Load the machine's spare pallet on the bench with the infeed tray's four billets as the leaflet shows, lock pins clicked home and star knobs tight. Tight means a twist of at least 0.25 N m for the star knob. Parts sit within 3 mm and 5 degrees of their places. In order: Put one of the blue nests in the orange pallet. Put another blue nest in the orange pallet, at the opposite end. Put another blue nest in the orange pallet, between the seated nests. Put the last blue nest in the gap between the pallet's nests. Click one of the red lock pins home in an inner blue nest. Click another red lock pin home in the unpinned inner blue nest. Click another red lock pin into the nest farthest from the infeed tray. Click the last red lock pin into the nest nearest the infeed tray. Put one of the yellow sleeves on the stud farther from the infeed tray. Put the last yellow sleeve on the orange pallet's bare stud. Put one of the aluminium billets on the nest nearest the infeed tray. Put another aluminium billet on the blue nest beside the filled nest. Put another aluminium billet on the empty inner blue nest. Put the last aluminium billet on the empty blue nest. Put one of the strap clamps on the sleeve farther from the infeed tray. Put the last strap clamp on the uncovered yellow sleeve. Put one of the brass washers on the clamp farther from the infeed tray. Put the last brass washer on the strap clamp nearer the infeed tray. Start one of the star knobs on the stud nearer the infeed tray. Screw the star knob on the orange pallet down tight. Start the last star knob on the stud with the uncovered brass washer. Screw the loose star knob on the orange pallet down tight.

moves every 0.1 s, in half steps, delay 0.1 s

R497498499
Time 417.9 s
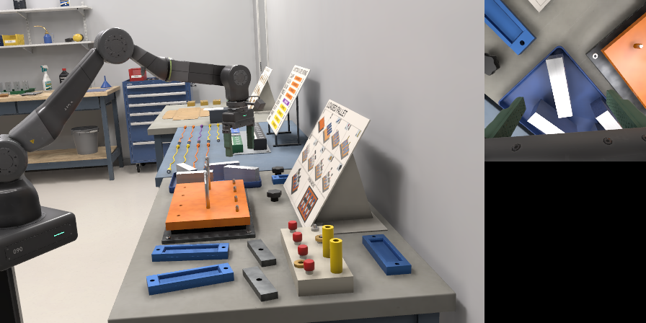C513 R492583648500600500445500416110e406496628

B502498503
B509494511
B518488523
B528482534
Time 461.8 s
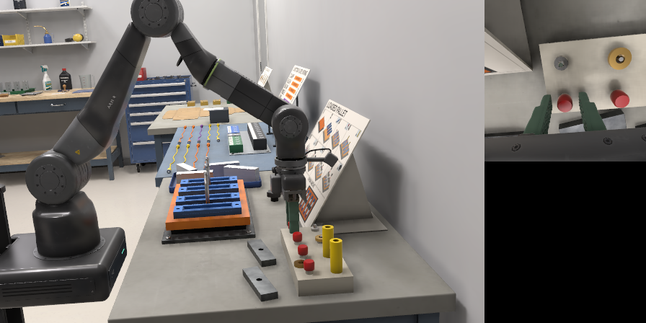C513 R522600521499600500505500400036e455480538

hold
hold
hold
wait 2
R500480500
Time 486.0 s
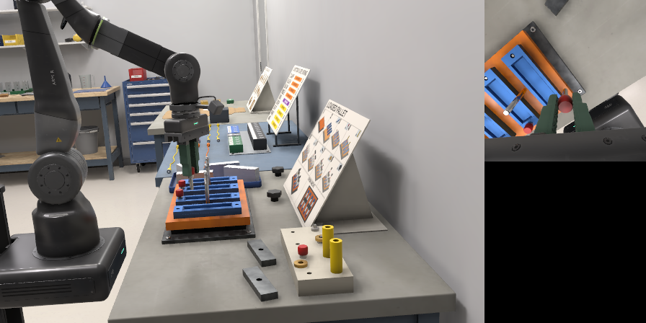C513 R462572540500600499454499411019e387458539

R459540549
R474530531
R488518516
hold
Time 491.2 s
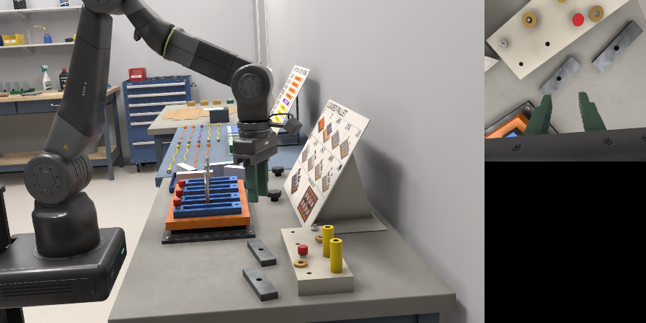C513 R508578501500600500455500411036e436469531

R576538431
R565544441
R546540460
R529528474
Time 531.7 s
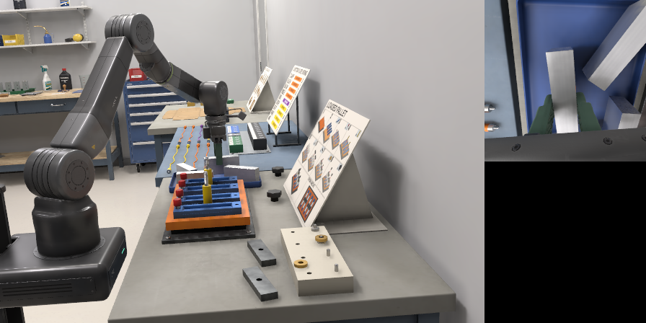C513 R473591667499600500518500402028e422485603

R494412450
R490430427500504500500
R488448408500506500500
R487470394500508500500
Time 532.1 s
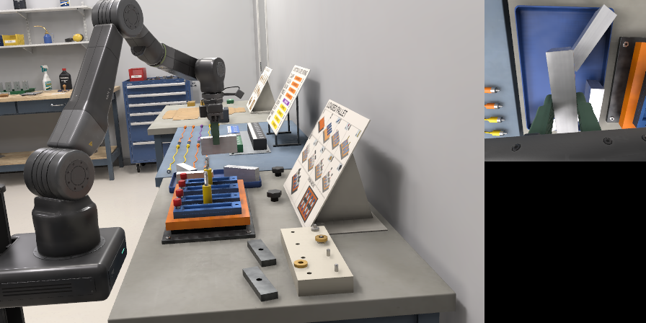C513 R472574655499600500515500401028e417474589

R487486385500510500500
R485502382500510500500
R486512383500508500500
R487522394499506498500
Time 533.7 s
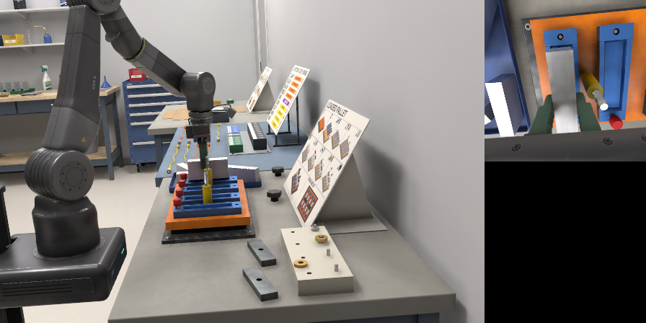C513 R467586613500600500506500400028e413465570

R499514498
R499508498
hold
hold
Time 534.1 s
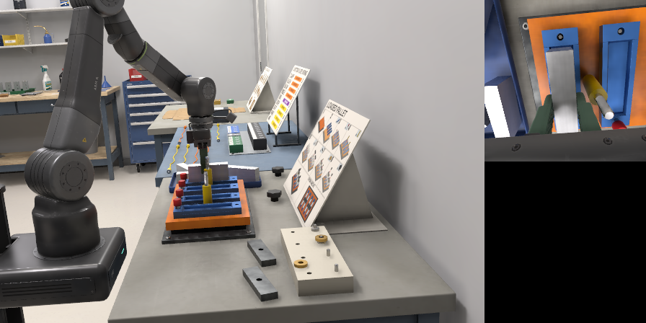C513 R467588613500600500506500400028e414466571

R498498497500500500514
R498498497500500500505
hold
hold
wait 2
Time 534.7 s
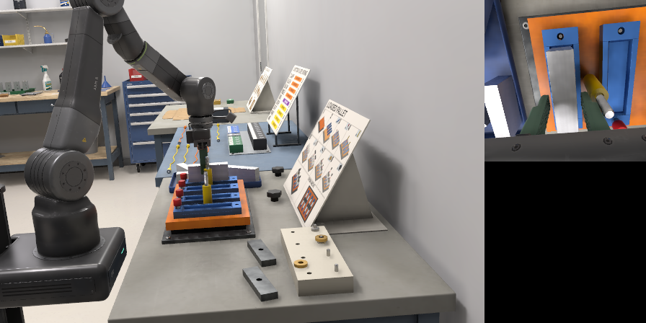C513 R466588613500600500506500400033e414466571

R501500497
hold
R499490498
R499476498
R497460499
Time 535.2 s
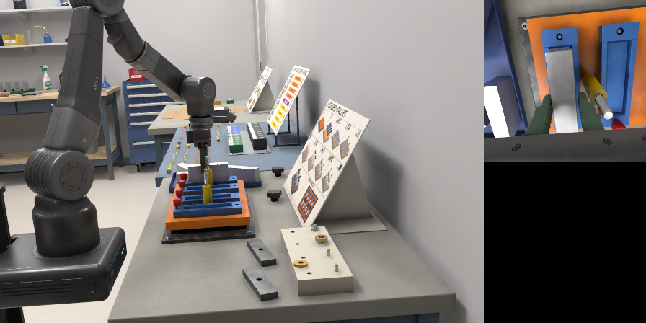C513 R467587613500600500506500400033e413465570

R498450501
R494444513500504500500
R487446529500508500500
R480454549500522500500
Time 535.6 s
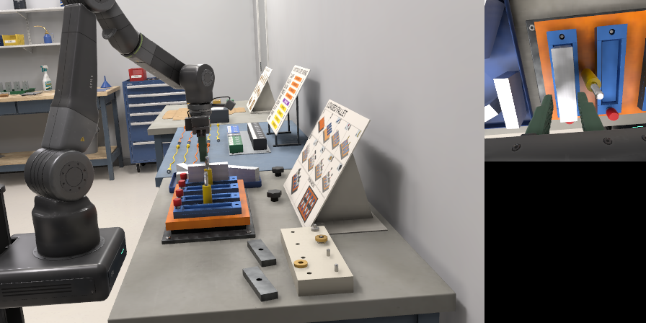C513 R466577615500600500504500400033e408463566

R473468564500542500500
R467484575500556500511
R466494577500562500500
R467504579502562499500
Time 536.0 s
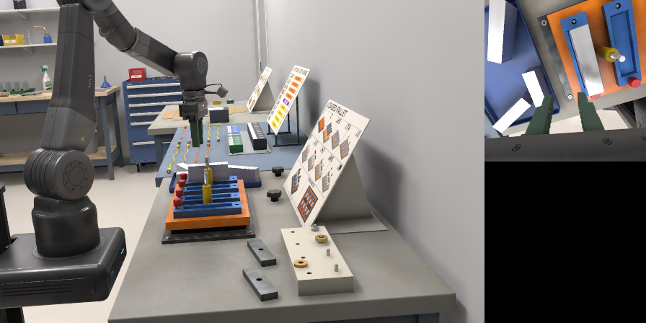C513 R460571629500600499472499404033e407465572

R467514579502562499500
R464526578503564501500
R466538577501564502500
R469546574500558500500
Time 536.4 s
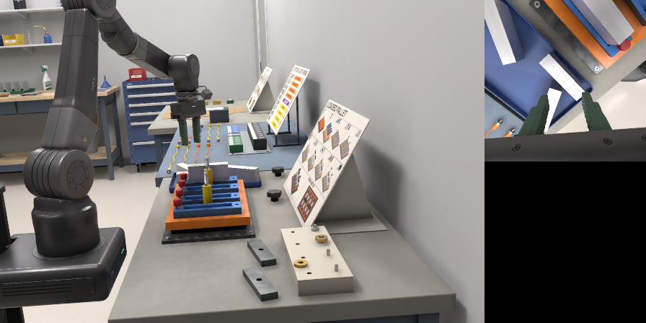C513 R453575647500600500431500427044e407469584

R472552567500548500500
R475550553502532499500
R483538535503516501500
R490522519
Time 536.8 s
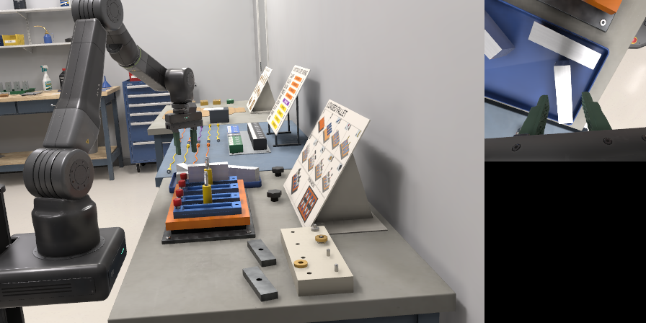C513 R447586660500600499413500451044e408476595

hold
hold
hold
R499500498
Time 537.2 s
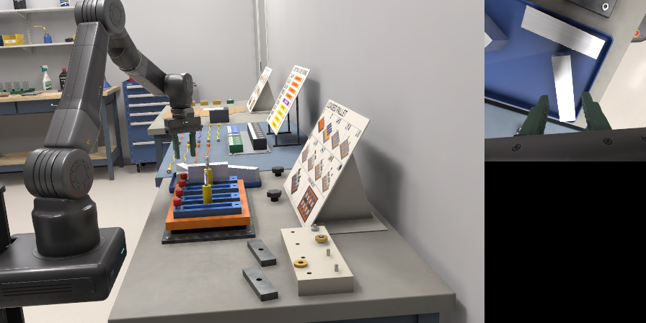C513 R447588662500600500412500452044e408476596

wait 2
R501500497
hold
R499500498
hold
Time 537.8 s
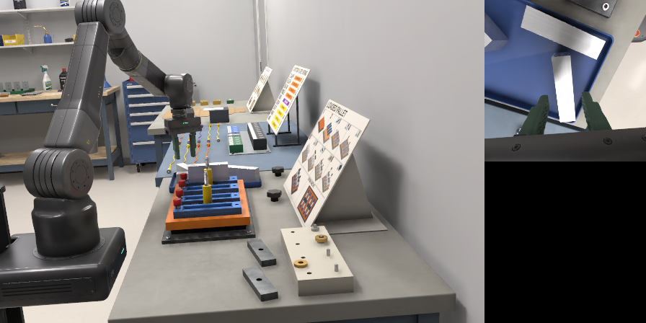C513 R447588662500600500412500452044e408476597

hold
R500514500
R500530500499498498500
R500540500
R500538500
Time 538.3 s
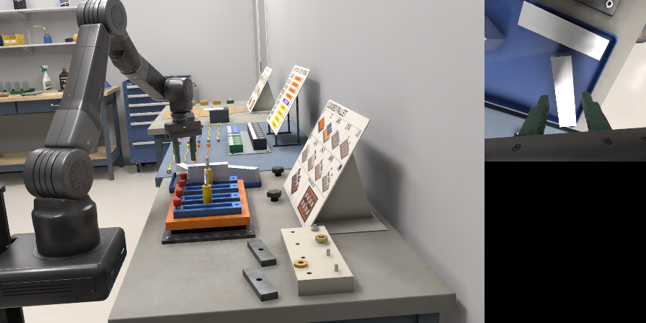C513 R447593663500600499413500451044e409478600

R499532498
R499524498
R499520498
R501516497
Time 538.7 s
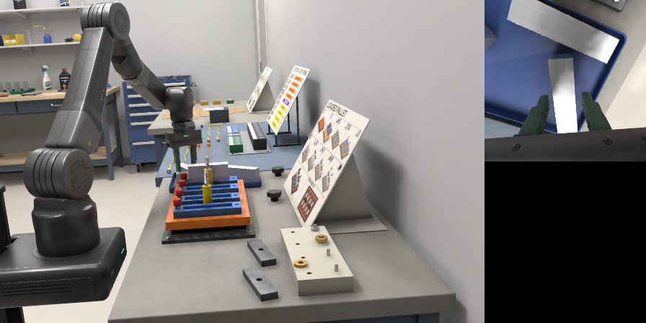C513 R446600663500600499413500451044e410481603

R501510497
hold
R499498498
R499498498502500499472
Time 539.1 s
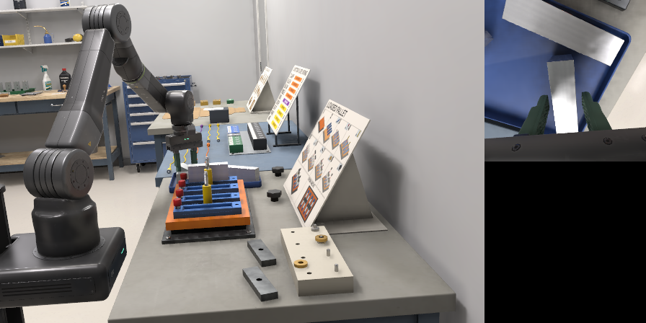C513 R447601663500600499413500451044e410481603

R499498498
hold
hold
hold
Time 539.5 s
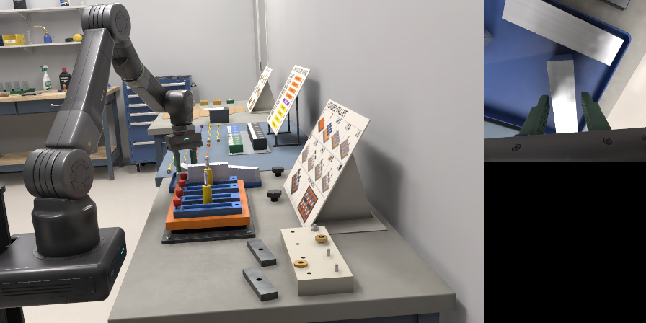C513 R447601663501600500413501451028e410481603

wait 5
R501498497
hold
hold
R501476497500500500500
R501452497
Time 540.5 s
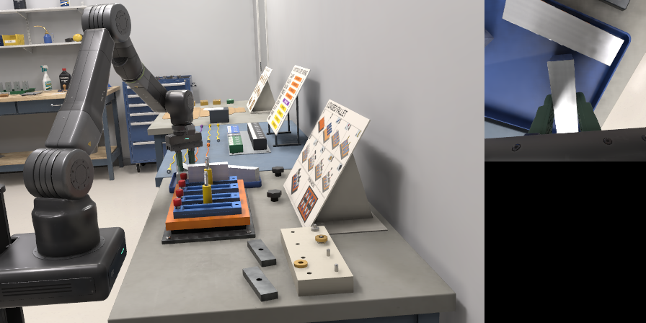C513 R447600662500600499413500451028e410481602

R501420495
R503396489
R508382477500498500500
R512384461500494500500
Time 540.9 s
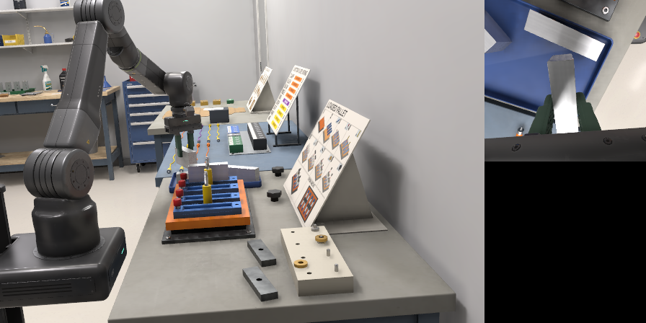C513 R448580660500600500413500451028e407473592

R519396445500482500500
R524408430500470500500
R529424414500456500500
R532436400500448500500
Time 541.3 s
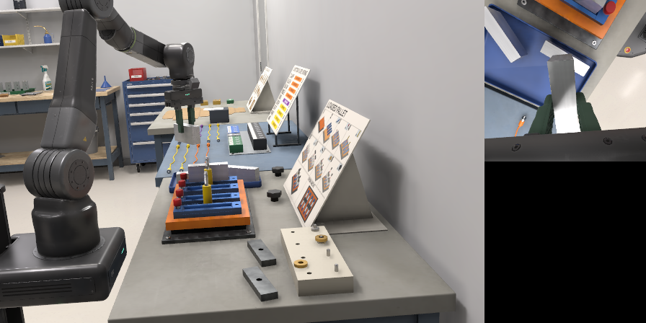C513 R452561646500600500425501434028e404465575

R537452388498442501500
R541464384498436501500
R541480379500434500500
R539494380499434498500
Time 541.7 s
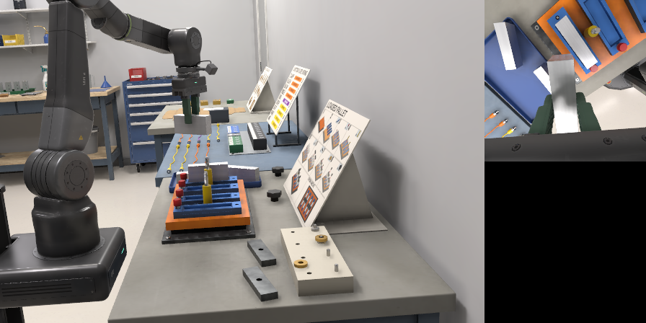C513 R461553622500600500462500408028e401461559

R537512388499440498500
R534528399498446501500
R530548416498460501500
R523566431499474498500
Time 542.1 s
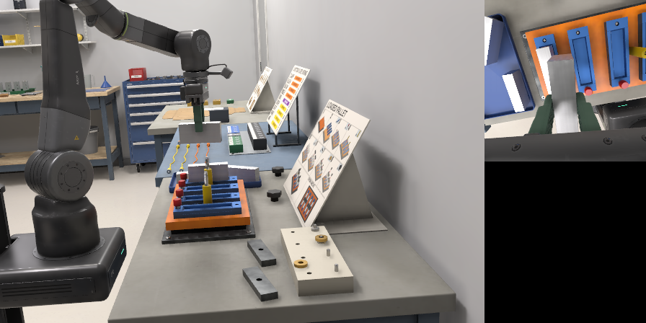C513 R468559601500600500500500400028e401459552

R516584452499486498500
R509590467
R504576484
R502552492
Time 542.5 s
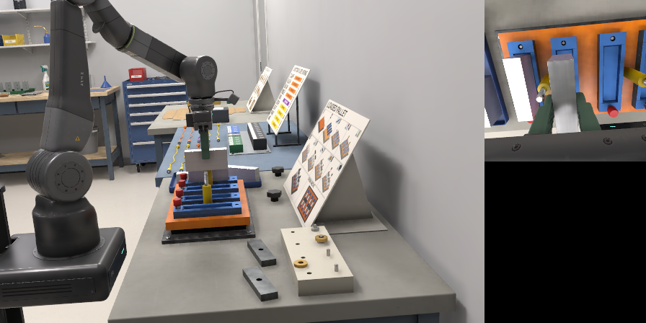C513 R470577593500600500506500400028e407461557

R500524496
R498506497
hold
hold
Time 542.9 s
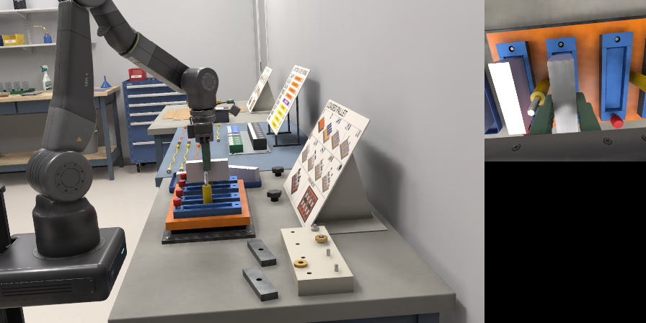C513 R470581593500600500506500400028e409462558

R497508499
R497520499
R497524499
R499520498
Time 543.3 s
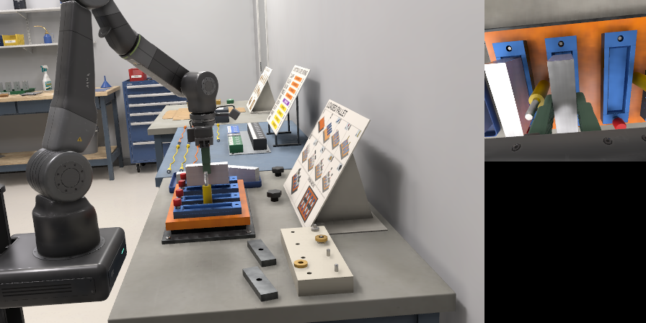C513 R470585593500600500506500400028e411462560

R499516498
R499514498
hold
R499500498
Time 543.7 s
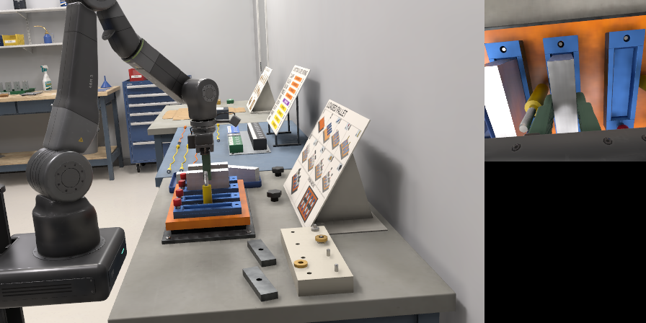C513 R470588593500600500506500400028e413463562

hold
hold
R499500498500500500514
R499500498500500500505
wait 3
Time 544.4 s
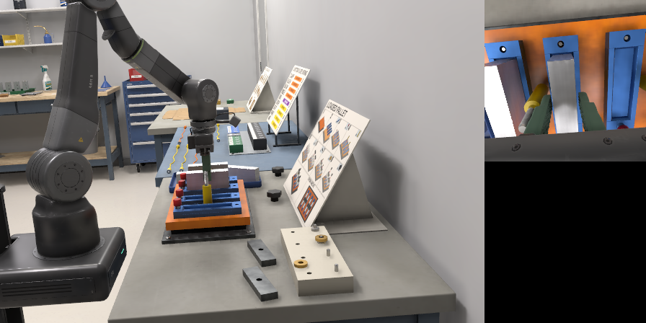C513 R470588593500600500506500400041e413463562

hold
hold
hold
R499492498
R499476498
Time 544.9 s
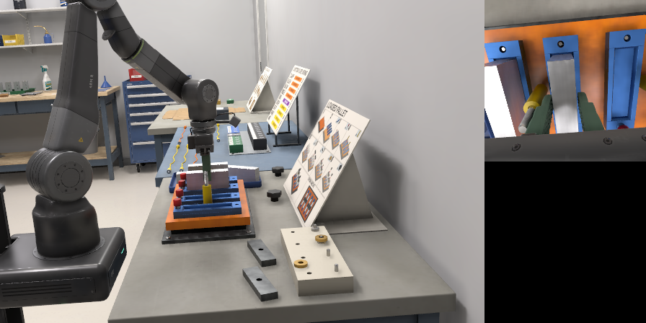C513 R470588593500600500506500400033e413463562

R500458500
R500446500
R498432504
R494418513
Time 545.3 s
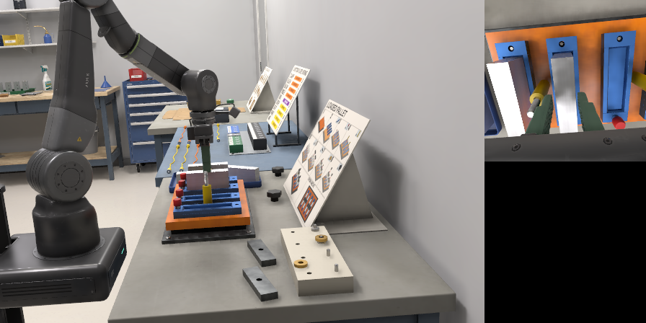C513 R470579593500600500506500400033e407461557

R488420528
R486438543
R482466561500500500511
R476494579501502502500
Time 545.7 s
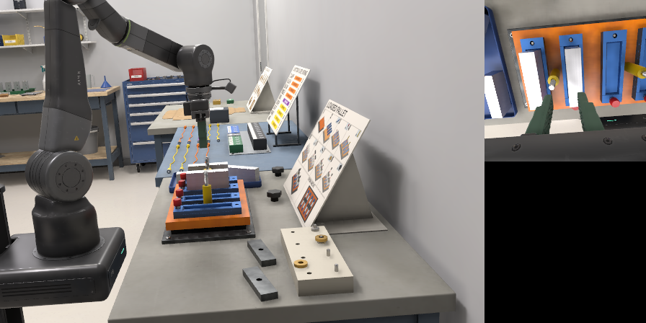C513 R468564601501600500506500400033e402460554

R471518590
R468538597
R469552599500502500500
R472562595
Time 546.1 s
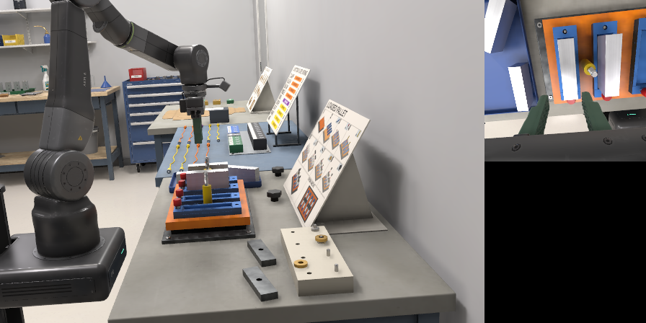C513 R462569620500600499505499400044e406463567

R473568585503502501500
R476568574
R482558557
R487542538
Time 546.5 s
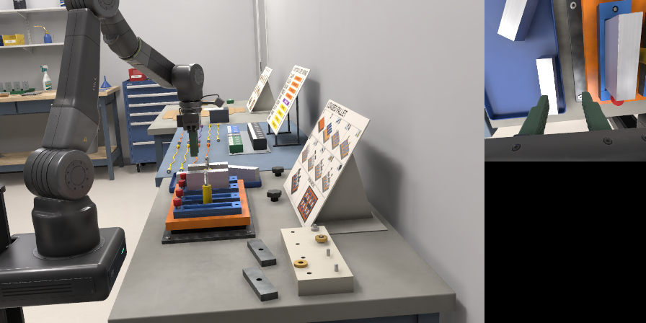C513 R457583638500600499503499400044e410469583

R493524520
R497510506
hold
hold
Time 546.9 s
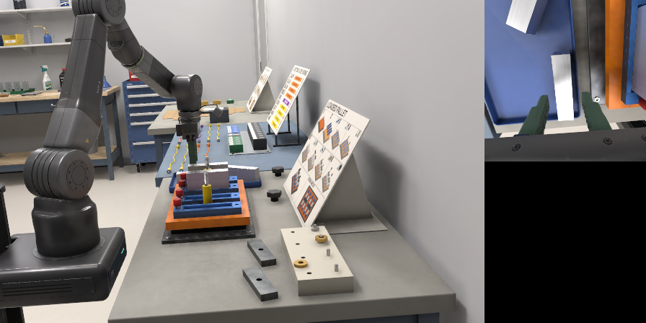C513 R455588642500600500503500400044e411471586

R500514500500502500500
R501530502
R501540502500502500500
R500538500
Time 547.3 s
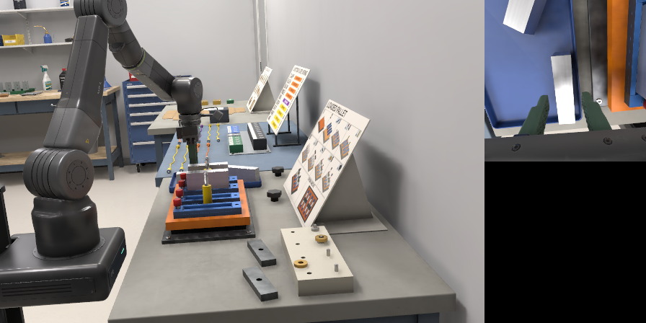C513 R456592643500600500502500400044e412473589

R499532498
R499526498
R499520498
R499516498
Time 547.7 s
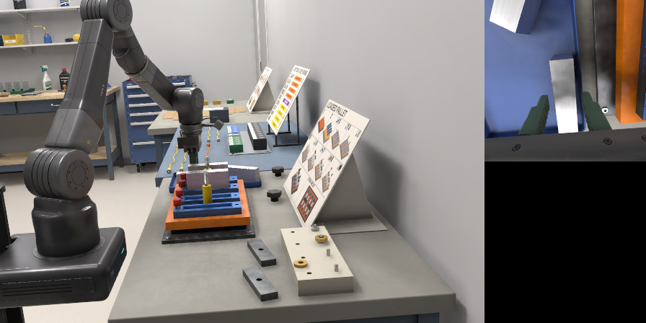C513 R456599643500600500502500400044e414475592

R499508498
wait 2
R501498497500500500472
hold
R499500498
hold
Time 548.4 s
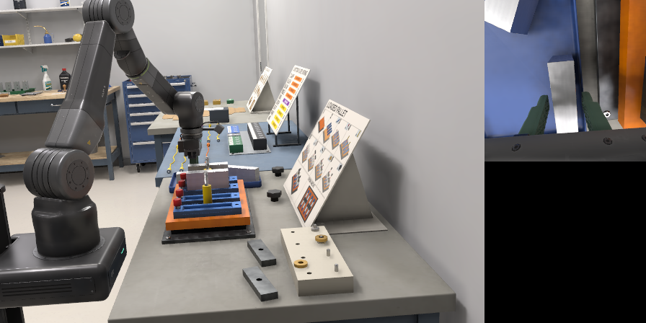C513 R456601643500600500502500400044e414476593

hold
hold
hold
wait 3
R499480498
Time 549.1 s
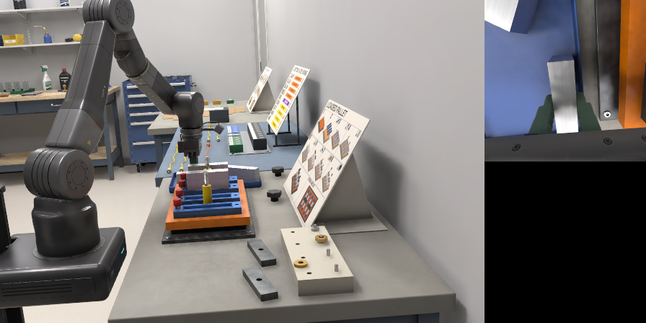C513 R456601643500600500502500400028e414476593

R500460496
R503442485
R505432469
R510418453
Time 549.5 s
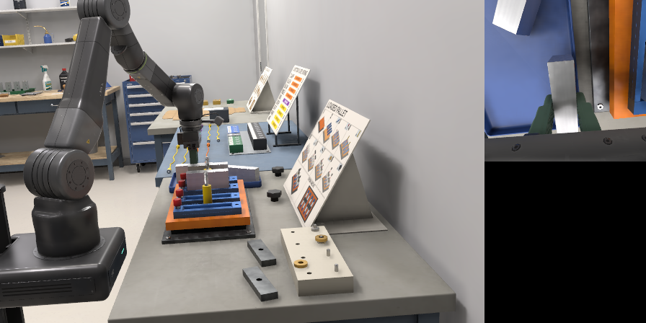C513 R456591640500600500502500400028e412471586

R513408439
R516404428
R518406423
R519416413500498500500
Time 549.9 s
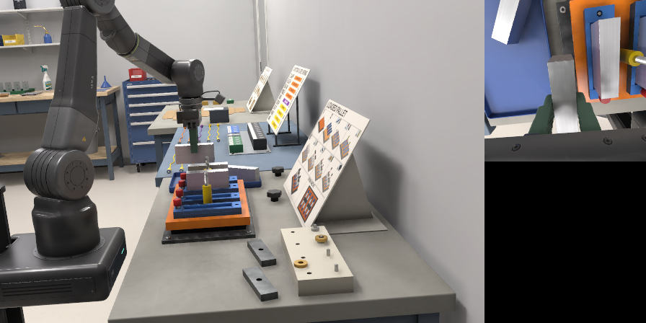C513 R459572626500600500502500400028e406463568

R519428406
R521448400499498498500
R523468396
R525494391500498500500
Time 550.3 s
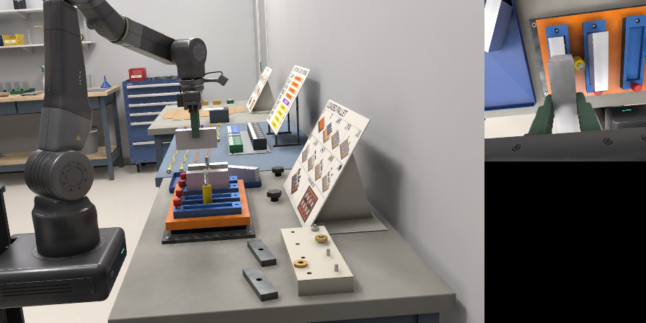C513 R464561605500600501503501400028e400459553

R524516386
R525538388497498499500
R523552396497498499500
R521564412
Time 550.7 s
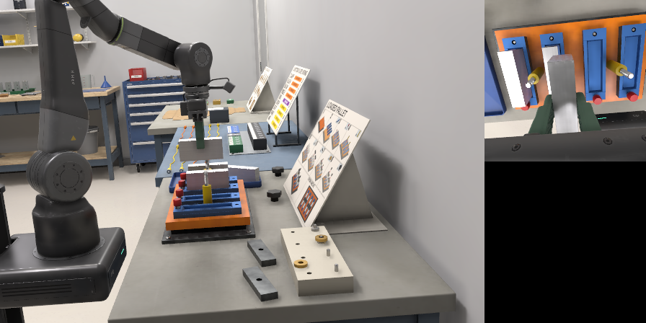C513 R469568582500600500505500400028e399459548

R516566428
R510556450
R505538469
R501518486
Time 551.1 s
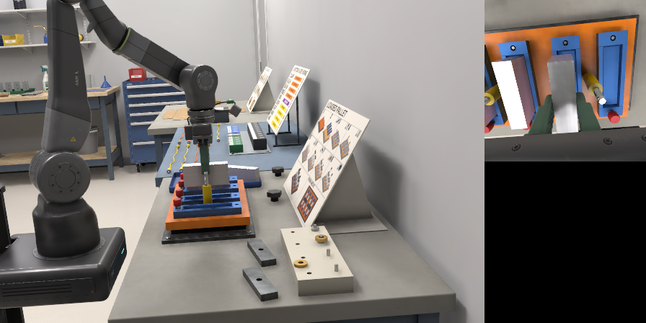C513 R471580571500600500505500400028e405460550

R500504496
hold
hold
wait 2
R499510498500498500500
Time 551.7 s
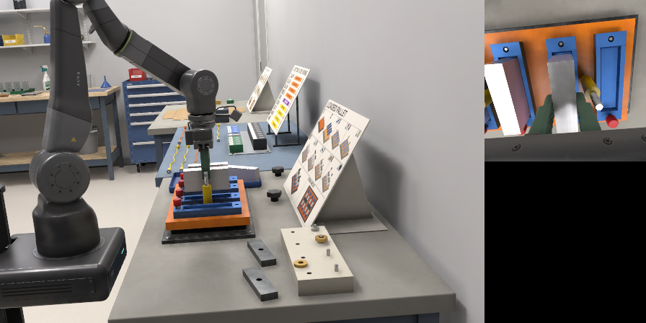C513 R471581570500600500505500400028e406460550

R499520498
R500522500
R500518500
R499516498
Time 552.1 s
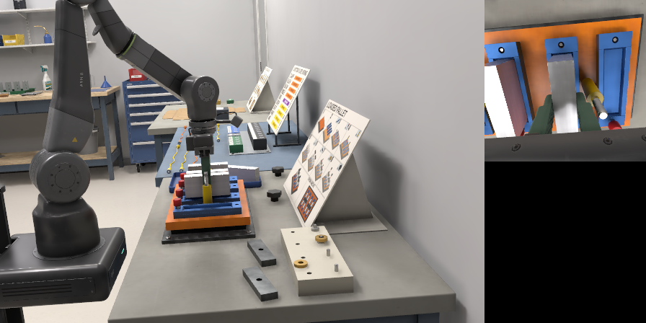C513 R472586571500600500506500400028e410461552

R499514498
R497508499
hold
hold
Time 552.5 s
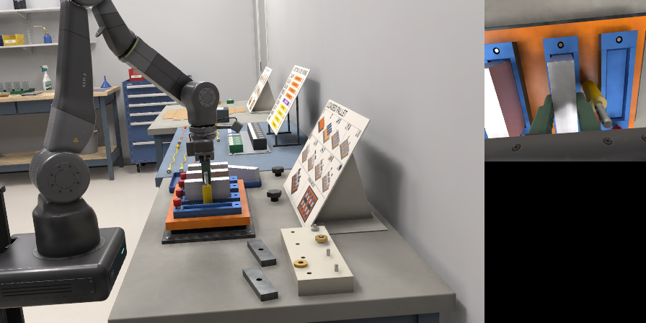C513 R471588571500600500506500400028e411461553

hold
R499502498500500500515
R499502498500500500505
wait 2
R500500496
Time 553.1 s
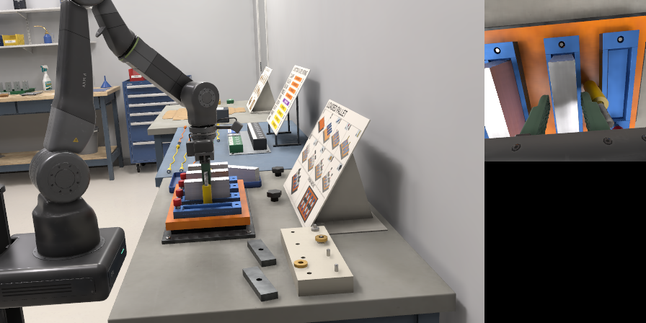C513 R471588571500600500506500400042e412461553

hold
R499496498
R498482501
R500466500
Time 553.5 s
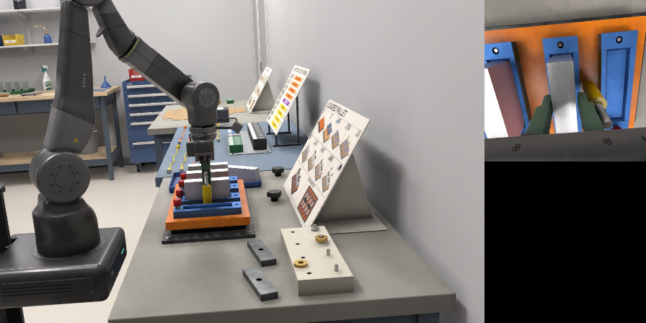C513 R471588570500600500506500400033e411461553

R499452503
R502444508
R505444529500502500500
R512448553500504500511
